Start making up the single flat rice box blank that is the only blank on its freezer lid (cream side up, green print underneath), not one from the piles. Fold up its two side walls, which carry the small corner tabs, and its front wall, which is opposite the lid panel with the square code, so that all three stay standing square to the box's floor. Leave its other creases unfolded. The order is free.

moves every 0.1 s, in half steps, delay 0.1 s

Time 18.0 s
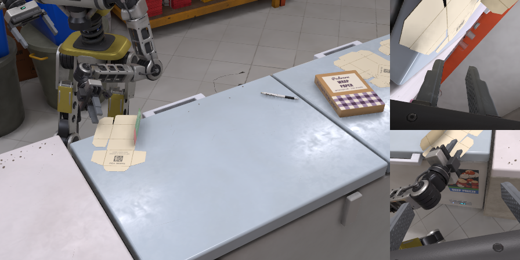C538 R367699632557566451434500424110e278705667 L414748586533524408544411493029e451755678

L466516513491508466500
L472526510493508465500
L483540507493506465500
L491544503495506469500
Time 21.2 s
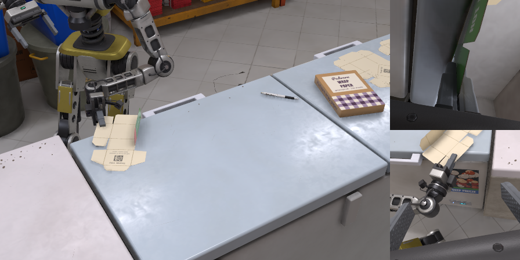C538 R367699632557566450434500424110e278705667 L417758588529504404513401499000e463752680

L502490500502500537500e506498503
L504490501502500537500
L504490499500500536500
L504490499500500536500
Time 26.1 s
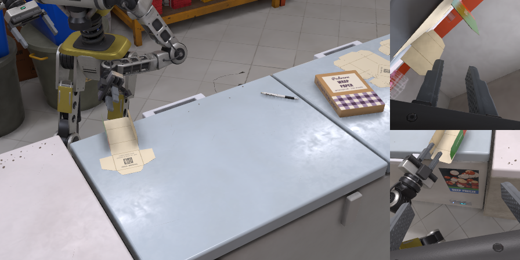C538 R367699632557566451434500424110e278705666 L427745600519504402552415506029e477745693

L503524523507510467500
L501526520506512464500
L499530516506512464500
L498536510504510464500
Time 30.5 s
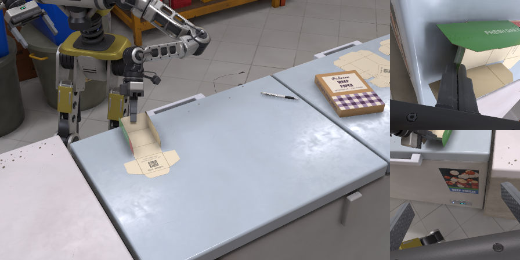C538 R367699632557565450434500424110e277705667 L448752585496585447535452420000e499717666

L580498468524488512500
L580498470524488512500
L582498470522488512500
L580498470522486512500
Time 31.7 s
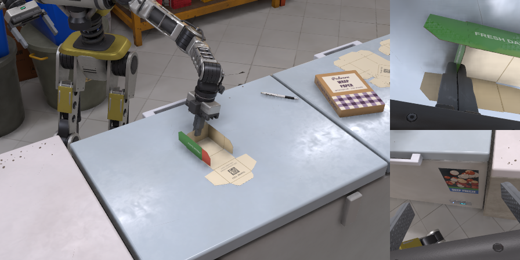C538 R367699632557566450434500424110e278705667 L498751567480597485562501422000e492707644

hold
L500502498500498498500
hold
L500500500
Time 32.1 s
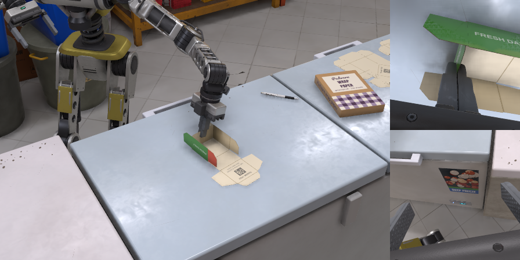C538 R367699632557566450434500424110e278705667 L501751566480597485563501423000e491707643

L500500500500500500526
hold
L500500500
hold
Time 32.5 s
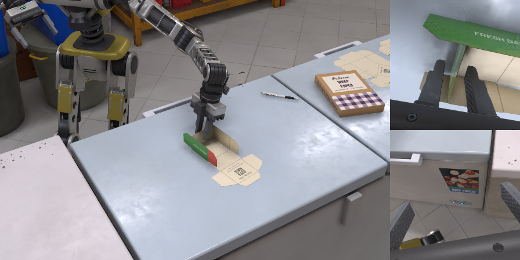C538 R367699632557566451434500424110e278705666 L501751566481597485564501423026e491707643

L500496500
L500476500
L500452502498500500512
L494434515491500494500
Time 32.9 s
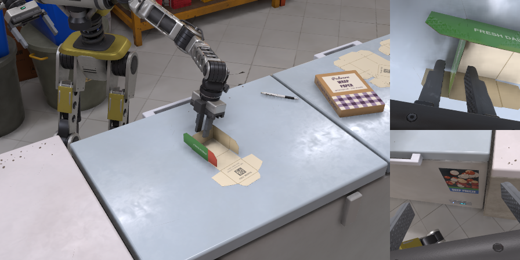C538 R367699632557566451434500424110e278705666 L501746566481597484564500423037e492705643

L485426532483500491519
L480436539480500489500
L478452537481500491500e538492569
L476462535483500491500e519514549
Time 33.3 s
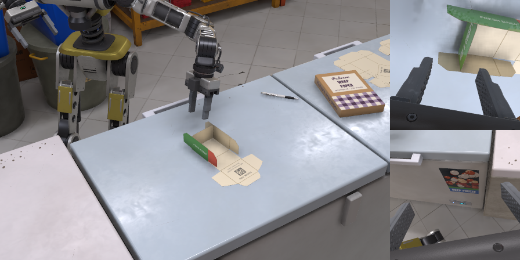C538 R367699632557566451435500424110e278705667 L498733572488595473563486424056e501702655

L478462537481500491517e509532548
L474454547476502488500e500550551
L474448553472500485507
L479456545478498486500
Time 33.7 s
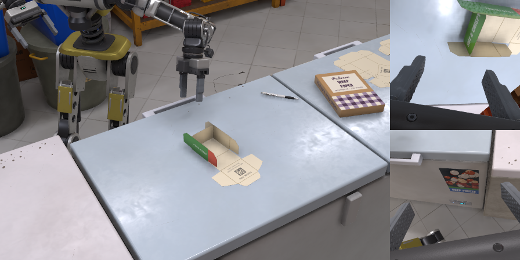C538 R367699632557566451435500424110e278705666 L492724581496590457561468427080e503709666

L485470530485500492500
L494486515492500497500
hold
hold
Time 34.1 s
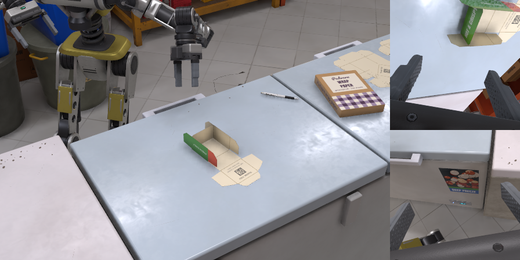C538 R367699632557566451435500424110e278705666 L490718587501585448559457432080e501716671

hold
hold
hold
L498500498
hold
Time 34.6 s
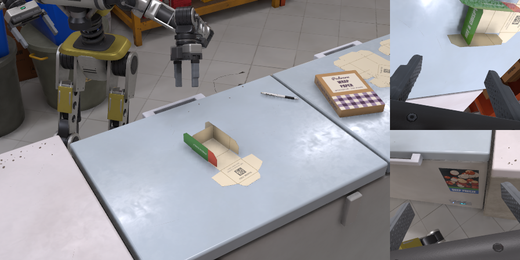C538 R367699632557566450435500424110e278705666 L490718587501585448559458432080e501716671

hold
hold
hold
hold
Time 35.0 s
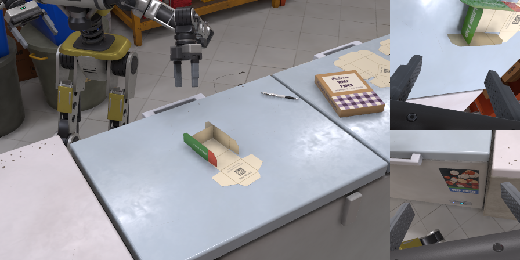C538 R367699632557566450434500424110e278705666 L489718587501585448559458432080e501716671

hold
hold
hold
hold
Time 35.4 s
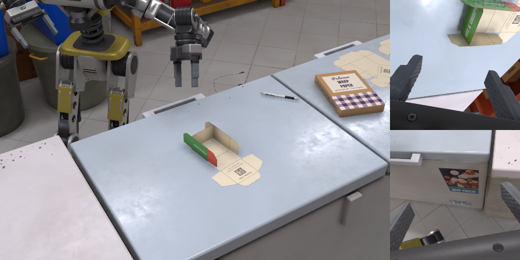C538 R367699632557566450434500424110e278705666 L489718587501585448559458432080e501716671

done
